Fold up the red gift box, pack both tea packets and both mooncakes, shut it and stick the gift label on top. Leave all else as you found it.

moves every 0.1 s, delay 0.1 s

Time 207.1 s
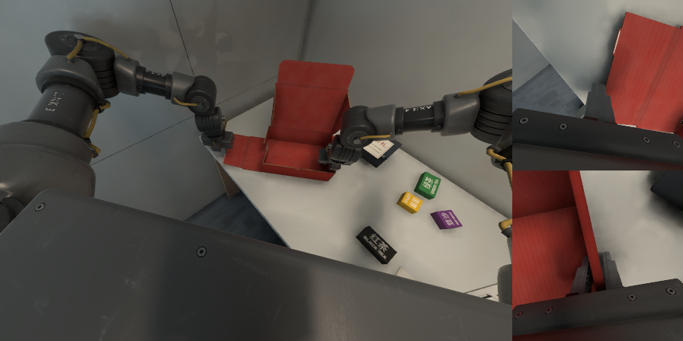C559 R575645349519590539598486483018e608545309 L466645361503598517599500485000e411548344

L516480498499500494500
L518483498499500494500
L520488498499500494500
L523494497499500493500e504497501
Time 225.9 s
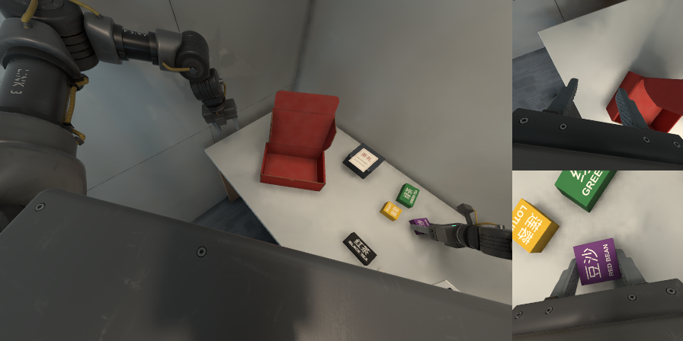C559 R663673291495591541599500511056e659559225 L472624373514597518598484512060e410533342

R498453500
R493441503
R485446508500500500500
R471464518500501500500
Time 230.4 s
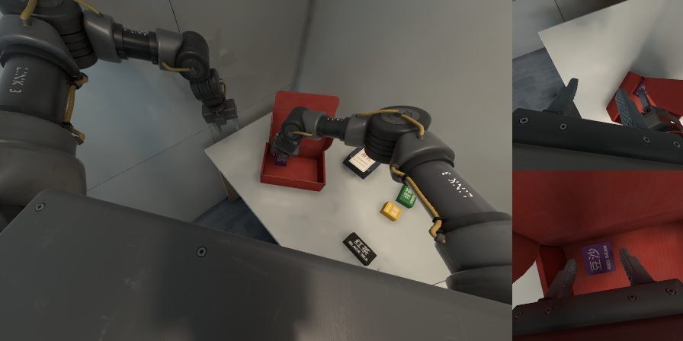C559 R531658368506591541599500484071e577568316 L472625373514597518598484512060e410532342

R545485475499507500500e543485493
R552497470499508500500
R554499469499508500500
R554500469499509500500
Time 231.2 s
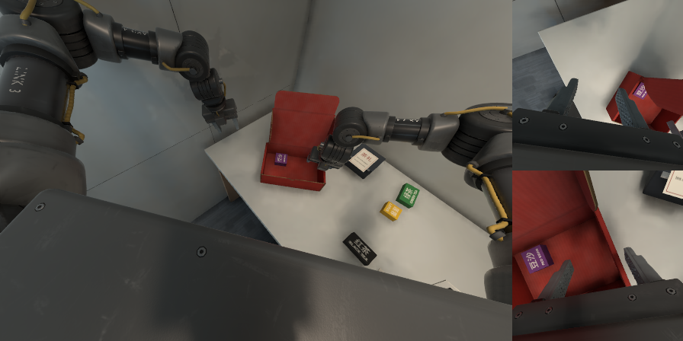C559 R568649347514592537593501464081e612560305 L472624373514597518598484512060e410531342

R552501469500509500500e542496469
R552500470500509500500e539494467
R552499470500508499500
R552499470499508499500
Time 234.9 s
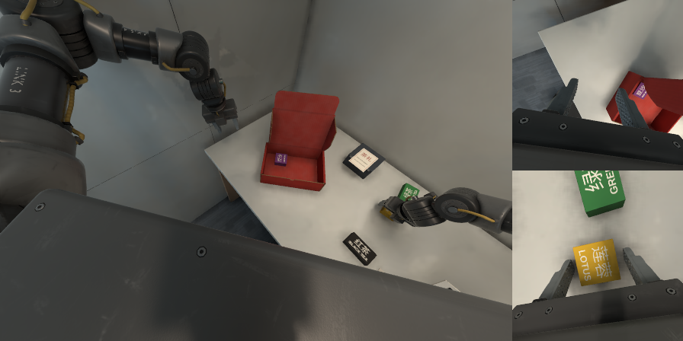C559 R640673306528591529572500431078e654568250 L472625373514597518598484512060e410532342

hold
R500500500500500500497
hold
R500500500500500500497
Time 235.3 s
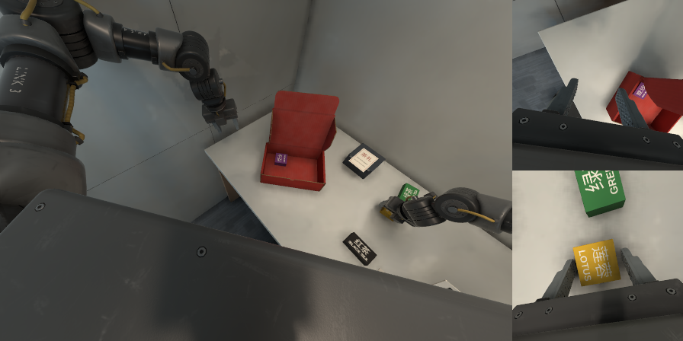C559 R640673306528591529572500431072e654568250 L472625373514597518598484512060e410532342

hold
R500500500500500500497
hold
R500499500500500500497
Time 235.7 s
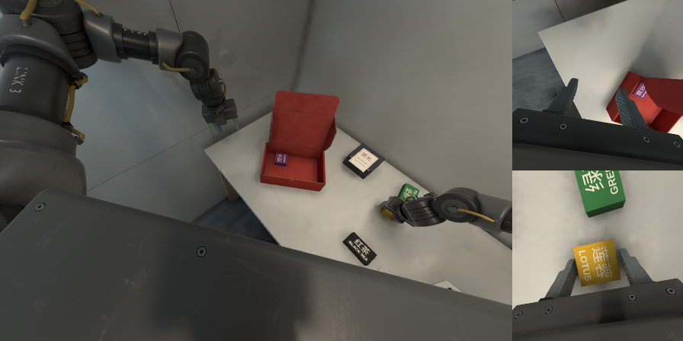C559 R640673306528591529572500431066e654568250 L472625373514597518598484512060e410532342

hold
R500500500500500500497
hold
R500500499500500500497
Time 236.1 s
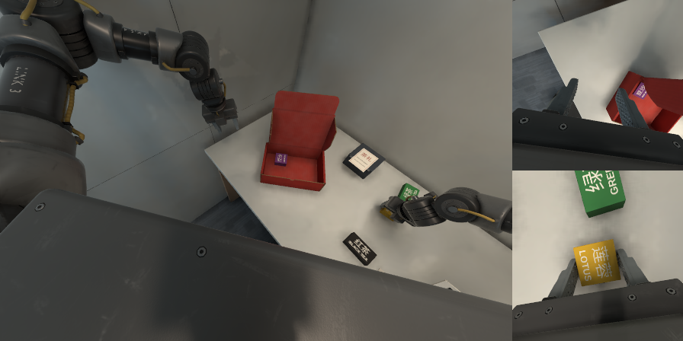C559 R640673306528591529572500431060e654568250 L472624373514597518598484512060e410532342

hold
R500500500500500500497
hold
hold
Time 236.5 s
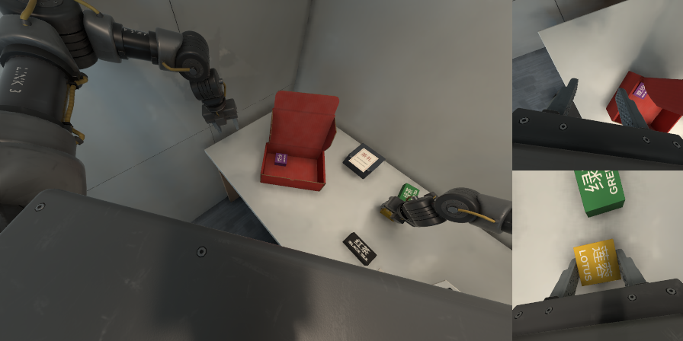C559 R640673306528591529572500431056e654568250 L472624373514597518598484512060e410532342

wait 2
R500477500e503486498
R499455501e506475494
R494443504e505472497
R485448508500499500500e501477507
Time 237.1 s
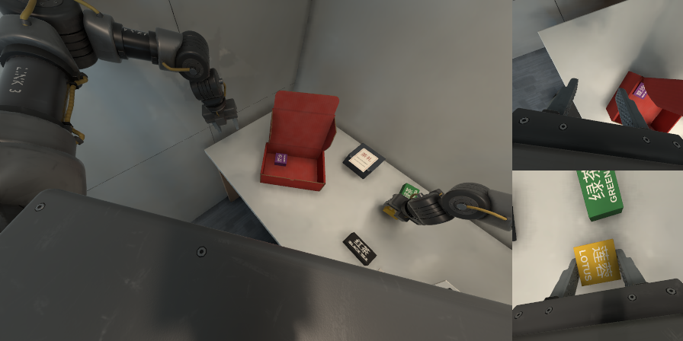C559 R639668306528591529572500431056e655563249 L472625373513597518598484512060e410531342

R472462517500495500500e494485524
R460478526500492500500e488492539
R452490531499490499500
R450495532499490499500
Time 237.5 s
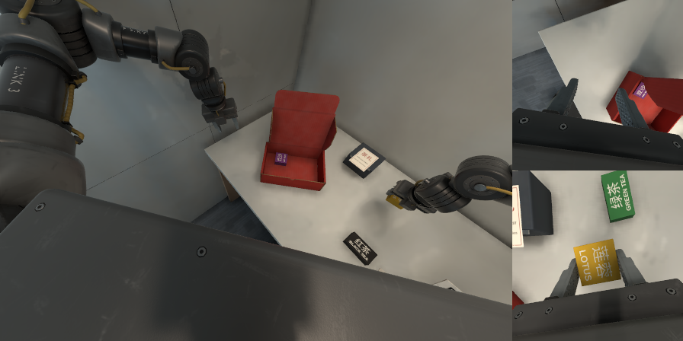C559 R632649311526591531575501434056e654556256 L472624373514597518598484511060e410531343

R451498531500490500500
R450498531500490500500
R451498530500490500500
R450498530500490500500e469500543
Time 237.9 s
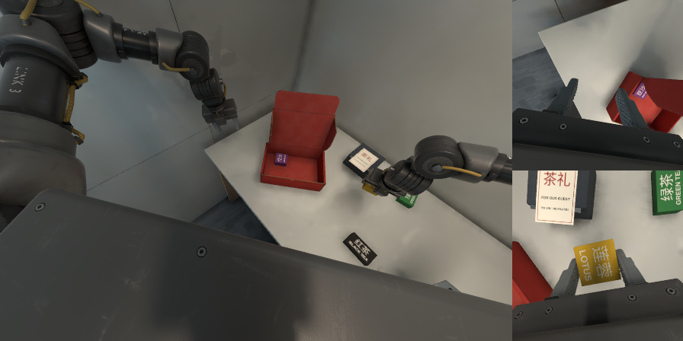C559 R612648323522591534584500445056e644558276 L472625373514597518598484512060e410531342

R451498531500489500500e468499539
R451498531500490500500e465499537
R452498532500490500500
R453499533500490501500
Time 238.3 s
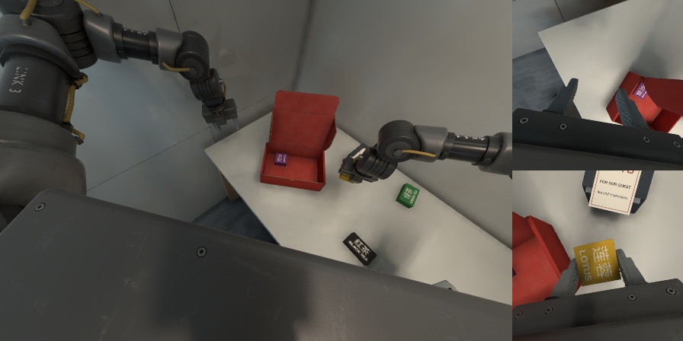C559 R590647337517591537591499459056e630558292 L472625373514597518598484512060e410531342

R455501536501490501500
R456503537501490500500
R456504538501489500500
R458507536500490500500
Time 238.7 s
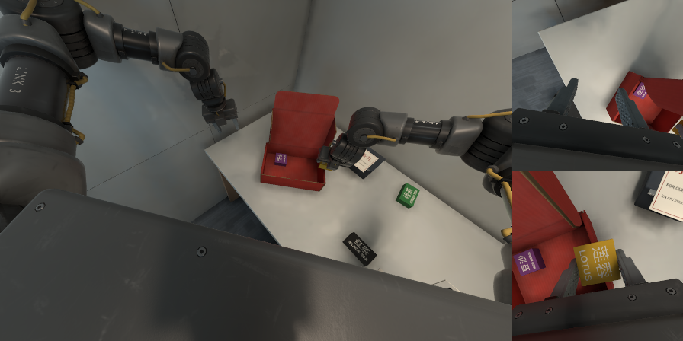C559 R571648352511591539596500473056e615560304 L472625373513597518598484512060e410532342

R465520531500492500500
R474535522500495500500e469522510
R487548512e478529503
R496552504e486532497
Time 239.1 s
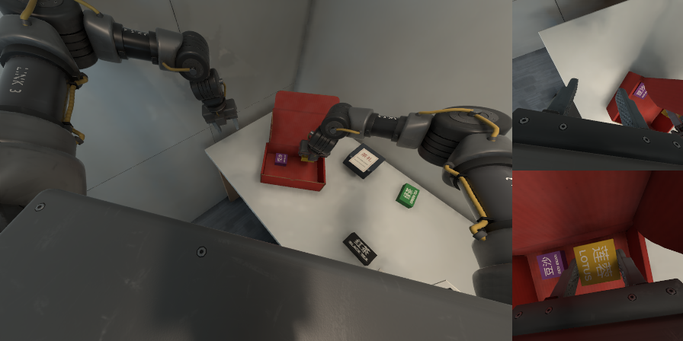C559 R556656364507592539599499484056e601566310 L472625373514597518598484512060e411532342

R501541500
R502524499501500500512
R501509499
hold
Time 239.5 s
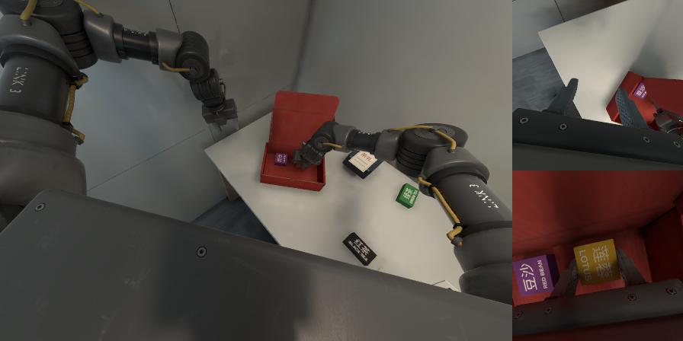C559 R555671365507592540599500484056e595576309 L472625373514597518598484512060e410532342

hold
hold
hold
R500478500
R501456499500500500513
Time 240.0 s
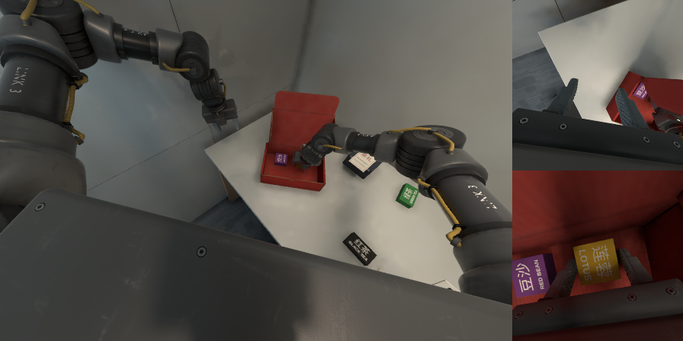C559 R555673365507591540599500484068e595576309 L472625373514597518598484512060e410532342

R506443499
R514450494499501500500
R530464489498504501500
R544482483498506501500e536482485
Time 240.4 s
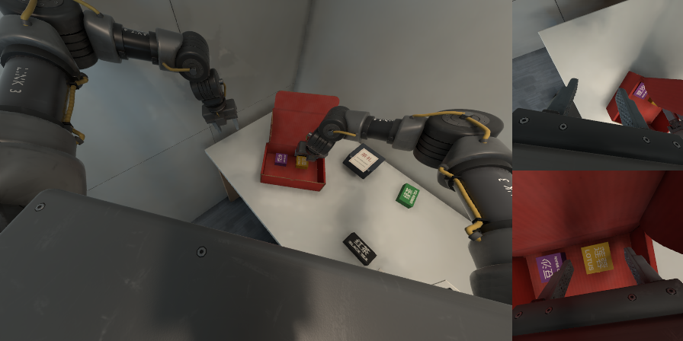C559 R557654364507591540599500484081e602565310 L472625373514597518598484512060e410532342

R554494480497508501500
R554498480497508502500
R554500479497508502500
R553500479498507501500
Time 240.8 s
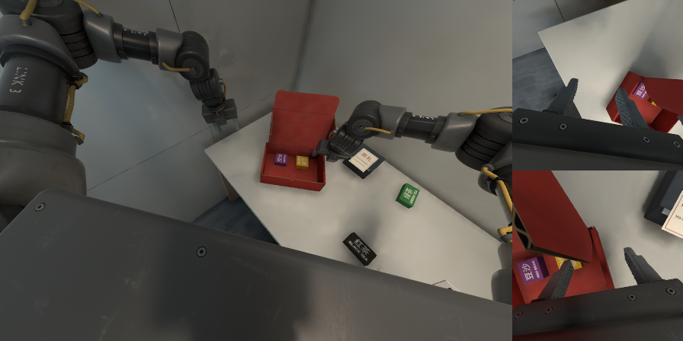C559 R576649357509593536597501474081e617560302 L472625373514597518598484512060e410532342

R554500479498507501500
R552500479498507501500
R553500479498508501500
R553501479497508501500e527493470
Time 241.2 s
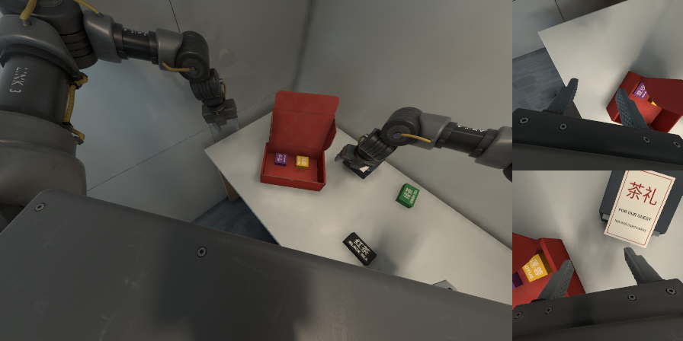C559 R598649349510594533594502465081e633559290 L472625373514597518598484512060e410532342

R553500480497508501500
R553500480498508501500
R552500480498508501500
R553500479498508500500
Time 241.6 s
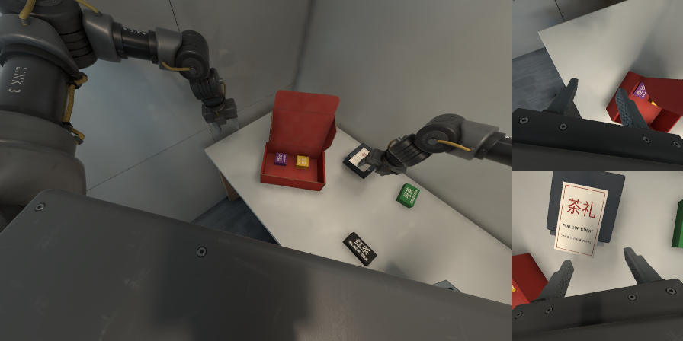C559 R617649342512595529590502456081e643556277 L472624373514597518598484512060e410531342

R553500479498508500500
R554500479498508500500
R553500479498508500500e512495475
R553500479498508500500e510496477
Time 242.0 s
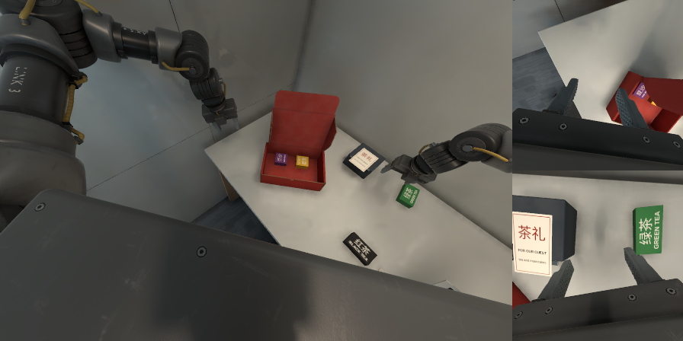C559 R641649333515596524583501445081e650555265 L472624373514597518598484512060e410531342

R553500480498508500500e508497480
R549500481498507500500e506498484
R532499487499505500500
hold
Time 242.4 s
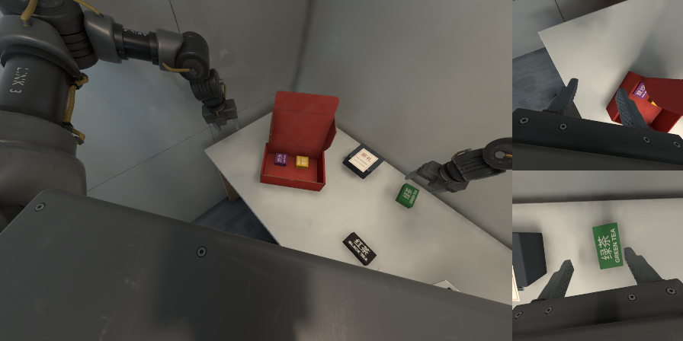C559 R662650325516597520577500436081e654555257 L472625373514597518598484512060e410532343

R500500500
hold
hold
hold
